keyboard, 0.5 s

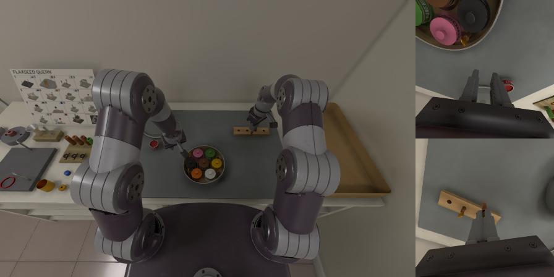R 229 654 523, -4 100 6, -80 1 -61, 4. L -155 666 423, -12 96 27, -91 0 -42, 26. Base. Head 0 55. Camera 783, 0 82 57, 100 0 0

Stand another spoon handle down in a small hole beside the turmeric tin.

R> a93 s60 q4 z2 L> a61 r1 w95 k2 q10 l1
